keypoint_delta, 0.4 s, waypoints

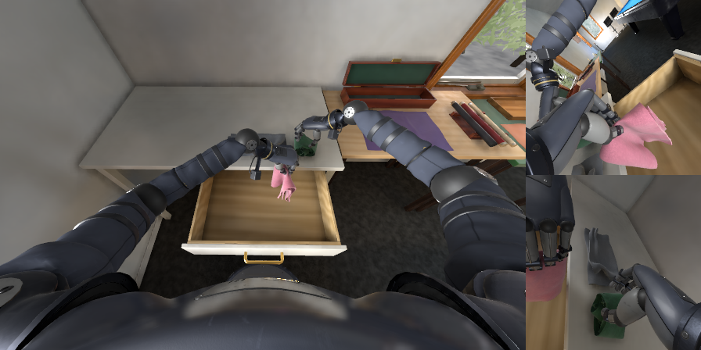R 174 534 513, -8 100 5, -82 -10 56, 43, tips 15 18 125, 21 76 125, 4 76 125, -12 76 122, -27 78 109. L 97 547 373, 21 97 13, -98 21 1, 4, tips 17 -32 125, 20 -52 126, 3 -50 127, -13 -47 121, -28 -49 109. Base. Head 0 57. Camera 1438, 0 84 55, 100 0 0

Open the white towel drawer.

R519507552498501506498501488t500500500i501500500m500500500r500501500l500500500 L555556499505498500496500500t500479493i499513495m501506496r500500500l500499500 B500500500
